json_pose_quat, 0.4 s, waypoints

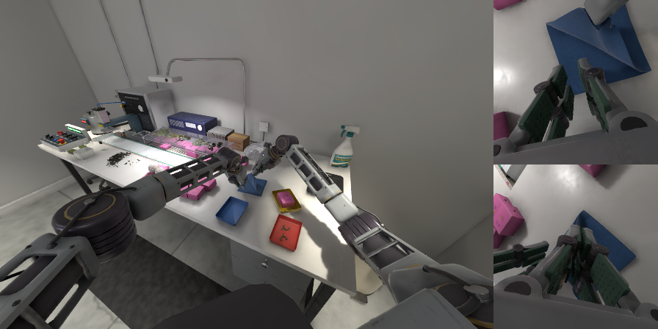R 730 -293 852, 44 41 -80, -17 -83 -52, 2. L 704 -207 814, 34 -32 -88, -67 -74 1, 18. Camera 99 -25 1352, 78 -27 -56, -33 -95 0
{"right": {"position": [0.730, -0.293, 0.852], "rotation": [0.250, -0.938, 0.143, -0.195], "gripper": 0.002}, "left": {"position": [0.704, -0.207, 0.814], "rotation": [0.092, 0.905, -0.347, 0.226], "gripper": 0.018}}

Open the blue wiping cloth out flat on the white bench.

{"right": {"gripper": 0.000}, "left": {"position": [0.712, -0.213, 0.788], "rotation": [0.093, 0.904, -0.347, 0.232]}}
